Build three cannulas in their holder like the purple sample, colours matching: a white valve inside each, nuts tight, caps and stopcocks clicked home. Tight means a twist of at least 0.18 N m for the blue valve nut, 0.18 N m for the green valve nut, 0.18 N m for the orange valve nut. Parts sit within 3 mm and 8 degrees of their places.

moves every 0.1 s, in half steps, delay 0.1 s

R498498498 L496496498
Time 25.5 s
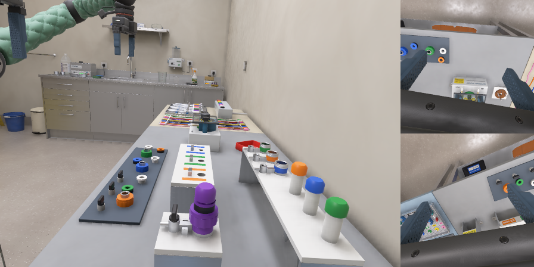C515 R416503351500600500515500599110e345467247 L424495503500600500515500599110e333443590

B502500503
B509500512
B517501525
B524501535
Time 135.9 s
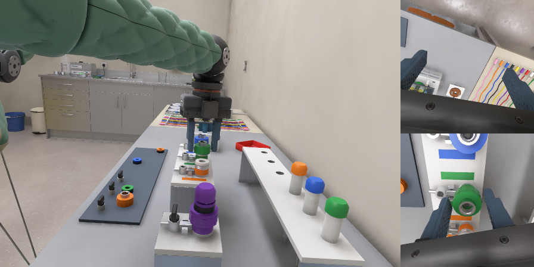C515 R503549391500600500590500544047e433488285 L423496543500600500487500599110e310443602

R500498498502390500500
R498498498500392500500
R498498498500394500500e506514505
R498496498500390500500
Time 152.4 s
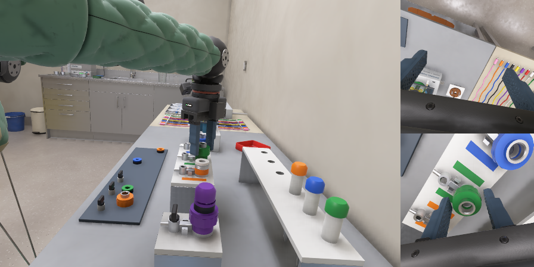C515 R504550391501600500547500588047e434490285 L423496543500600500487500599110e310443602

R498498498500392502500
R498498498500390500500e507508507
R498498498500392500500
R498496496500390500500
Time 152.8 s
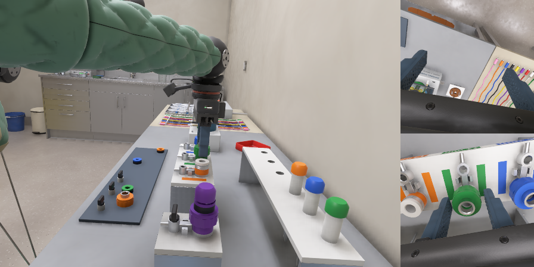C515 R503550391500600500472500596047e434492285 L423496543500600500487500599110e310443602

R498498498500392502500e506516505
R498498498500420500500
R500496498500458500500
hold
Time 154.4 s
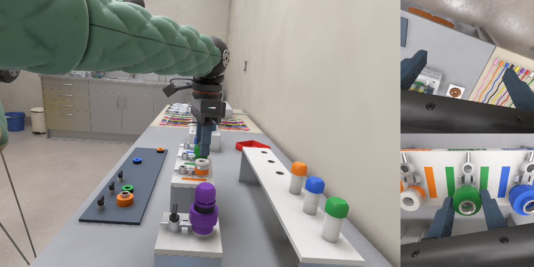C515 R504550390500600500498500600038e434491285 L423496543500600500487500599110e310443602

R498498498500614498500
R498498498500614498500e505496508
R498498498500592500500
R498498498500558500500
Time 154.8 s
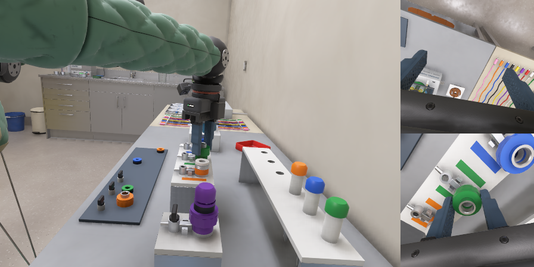C515 R503550390500600499568500574038e434490285 L423496543500600500487500599110e310443602

R498498498500538500500
R498498498500530500500
R498498498500528500500
R498498498500528500500e507494511
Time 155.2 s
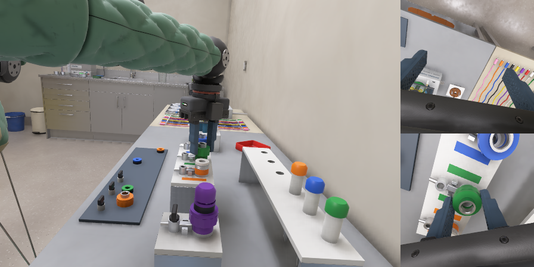C515 R503550390500600499582500557038e434489285 L423496543500600500487500599110e310443602

R498498498502528500500
R498498498502528500500
R498498498500530500500
R498498500500530500500
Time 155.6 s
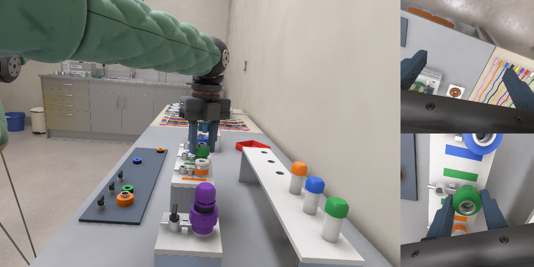C515 R503550390500600499593500536038e433488285 L423496543500600500487500599110e310443602

R498498500500524500500
R498498498500492500500
hold
hold
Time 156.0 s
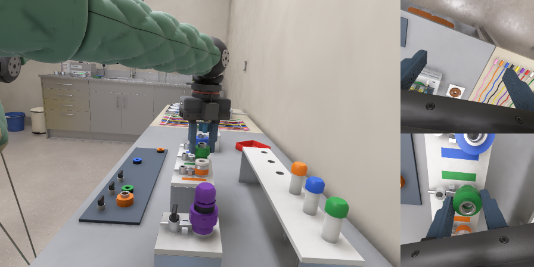C515 R503550391500600499594500534037e434488285 L423496543500600500487500599110e310443602

hold
hold
R498498496500510500500
R498498496500520500500
R498498498500518500500
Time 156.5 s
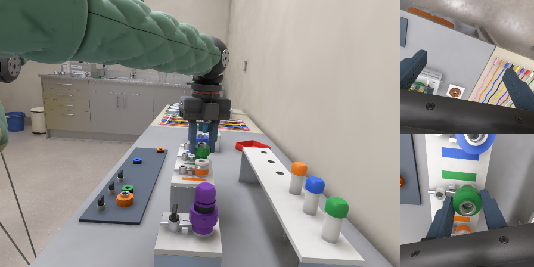C515 R503550390500600500595500531037e433489285 L423496543500600500487500599110e310443602

hold
hold
R498498496500502500510
hold
hold
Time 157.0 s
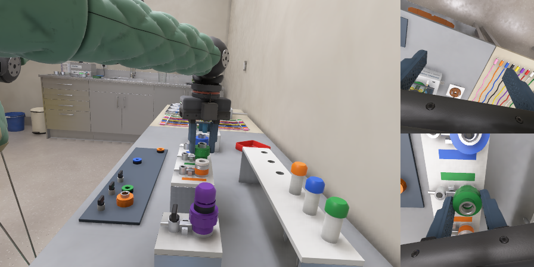C515 R503550390500600499597500526037e433489285 L423496543500600500487500599110e310443602

hold
R500494498500498500500
R500478500500484500500
R498460498500470500500
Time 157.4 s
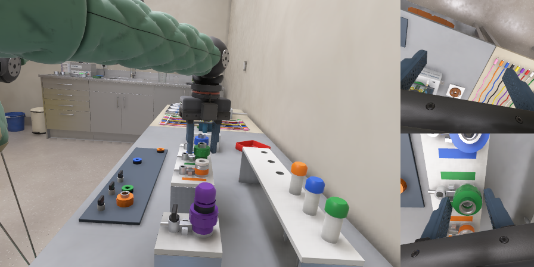C515 R503550390500600499596500527047e433488285 L423496543500600500487500599110e310443602

R492446497500460500500e501482506
R482446496500460500500e496480500
R465462493502460500500
R449490486500460500500
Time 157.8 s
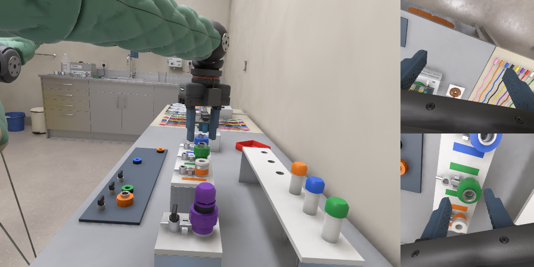C515 R501540390500600499585500552047e431484283 L423496543500600500487500599110e310443602

R432516482500460500500
R424532483500460500500
R422544483500460502500
R422550485500460502500e479526470
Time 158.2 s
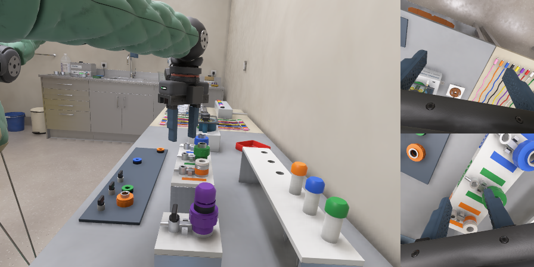C515 R487544387501600499567500575047e426489275 L423496543500600500487500599110e311443602

R426556484500460500500e479524472
R426558484502460500500e477528470
R429558486502460502500e482530477
R433558486500460502500
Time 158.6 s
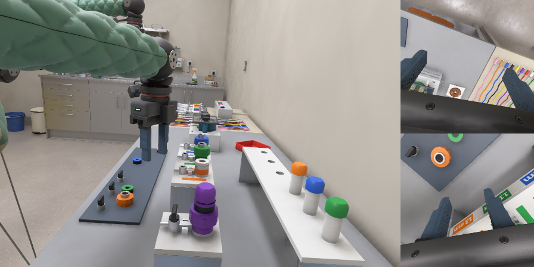C515 R472556384501600500543500590047e420494268 L423496543500600500487500599110e311443602

R439556487500460500500
R447552489500462500500
R459544490500460500500
R473530492500462502500
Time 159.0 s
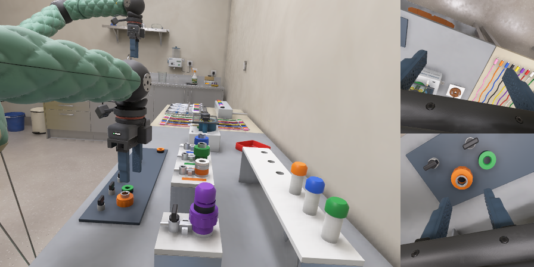C515 R462567382501600500519500598047e417498265 L423496543500600500487500599110e311443601

R486514497500476502500
hold
hold
hold
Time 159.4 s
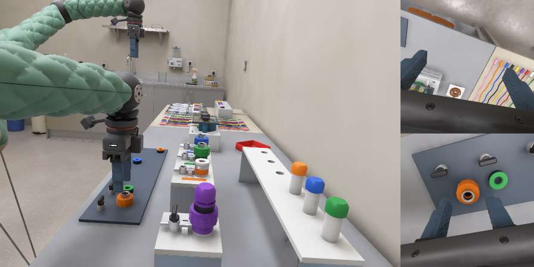C515 R458571382500600500500500600047e416500264 L423496543500600500487500599110e311443601

R504520498
R510542497e511514507
R508550495e511518509
R502540498e508518505
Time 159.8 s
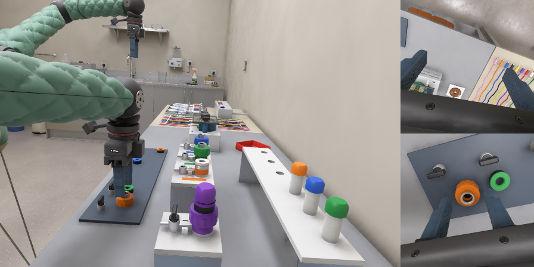C515 R459577381500600500501500600047e417503264 L423496543500600500487500599110e311443601

R498524498e506510503
R498506498500500498500e506502505
hold
hold
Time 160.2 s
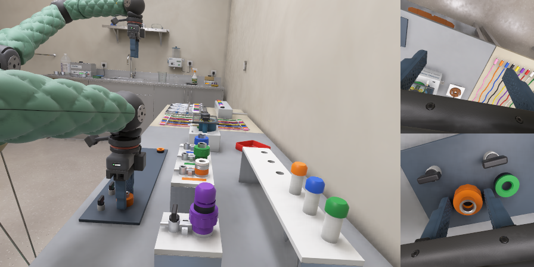C515 R460582381500600500501500600047e418504265 L423496543500600500487500599110e311443602

R498498498500500500460
R498498498500500500460
R498498500500500500460
R498498500500500500490
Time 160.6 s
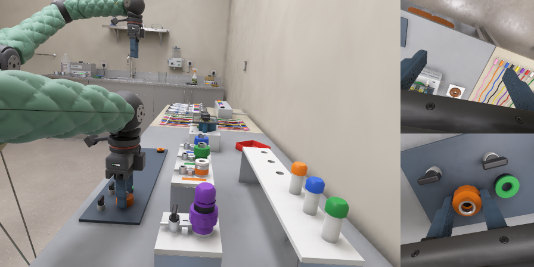C515 R459582381500600500501500600037e418504265 L423496543500600500487500599110e311443602

R500494498502500500490
R502472498502500500490
R506446495
R520422494
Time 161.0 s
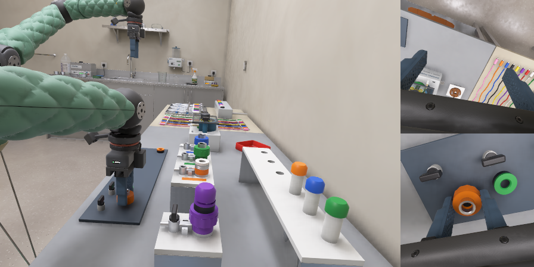C515 R460578381500600501501499600037e417503264 L423496543500600500487500599110e311443602

R537408489
R555406485e507464511
R567412482e512466517
R576422479e516472521
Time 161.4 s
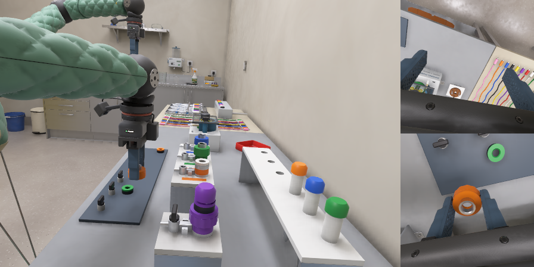C515 R471558379500600501501499600037e417495265 L423496543500600500487500599110e311443602

R582430479e518478521
R590438476e522478526
R594450476
R590464476
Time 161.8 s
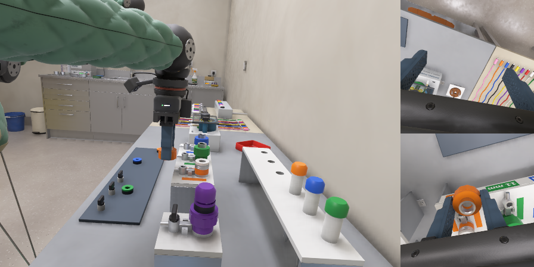C515 R489546374499600501501499600037e420491268 L423496543500600500487500599110e311443601

R586478476
R563500483498498498500
R535516489
R512514495
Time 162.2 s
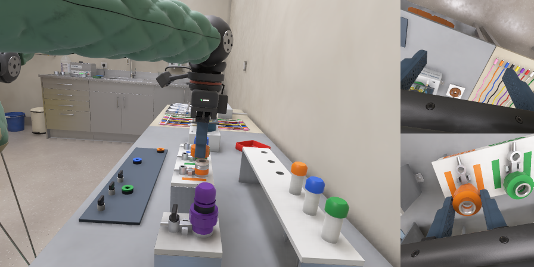C515 R503545371500600500500500600037e423491272 L423496543500600500487500599110e311443601

hold
hold
hold
hold
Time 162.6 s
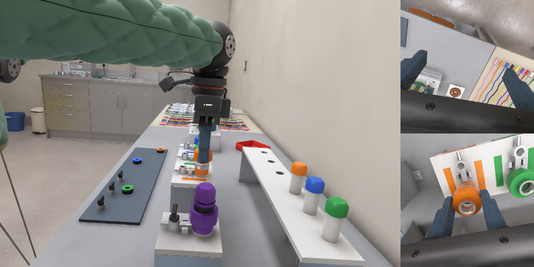C515 R504546370500600500500500600037e423491272 L423496543500600500487500599110e310443602

hold
R498500498
R498502498
R498504498502500500500
R498506500
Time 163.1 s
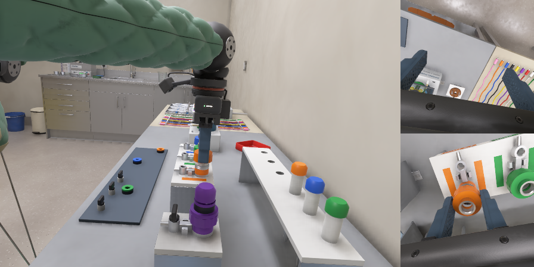C515 R504547370500600500500500600037e423492272 L423496543500600500487500599110e310443601

R498508498
R498510498
R498510498e509500509
R498508500
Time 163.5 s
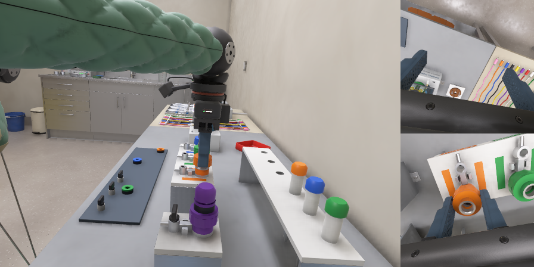C515 R504549370500600500500500600037e423492272 L423496543500600500487500599110e311443602

R498498498e509506509
Re506512505
hold
hold
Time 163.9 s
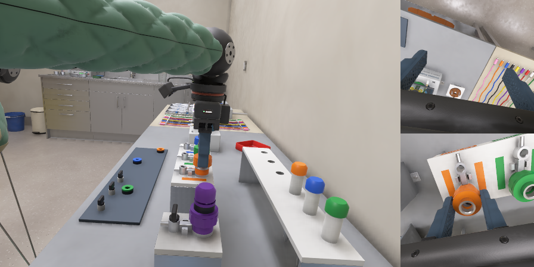C515 R504549370500600500500500600037e423493272 L423496543500600500487500599110e311443601

hold
hold
R498498500500544500500
R498498500500588500500
R498498500500608500500e509494511
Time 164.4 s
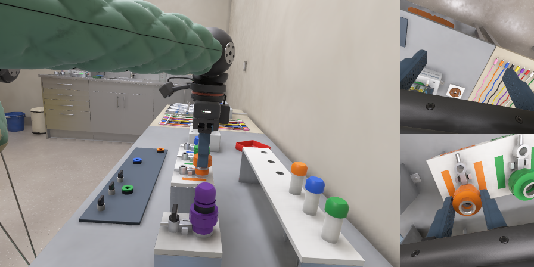C515 R504549370500600500520500598037e424493272 L423496543500600500487500599110e311443602

R498498500500608500500
R498498500500610500500
R498498498500610500500e507498507
R498498498502608498500
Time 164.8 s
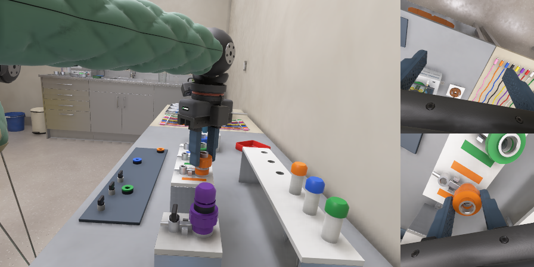C515 R504549370500600500583500555037e424491272 L423496543500600500487500599110e311443601

R498498498500610498500e507492509
R498498498500608500500
R500498500500610500500
R500498498500608500500e509494511
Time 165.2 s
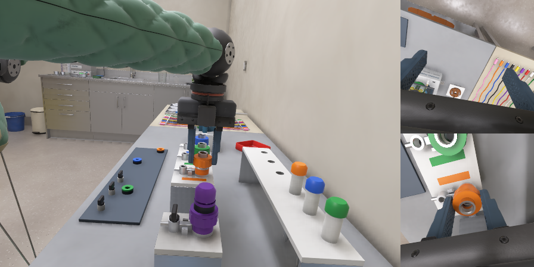C515 R504549370500600500598500480037e423490272 L423496543500600500487500599110e311443601

R498498498500608498500
R498498498500608498500
R498498498500610500500e507494509
R498498498500610500500
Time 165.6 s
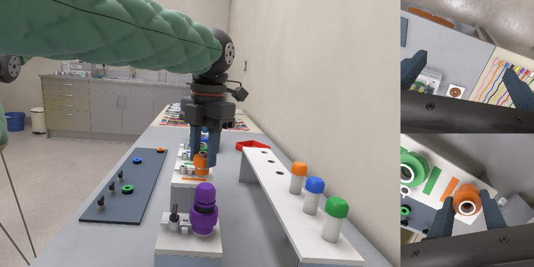C515 R504549370500600500564500423037e423489272 L423496543500600500487500599110e311443601

R498498500500610500500
R498498500500610500500e509494511
R498498498500610500500
R498498498500608500500
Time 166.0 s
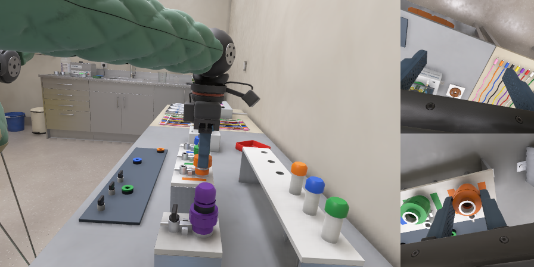C515 R504549370500600500480500402037e423486273 L423496543500600500487500599110e311443601

R498498498500608500500e507492509
R498498500500610500500
R498498500500610500500
R498498498500612500500e507494509
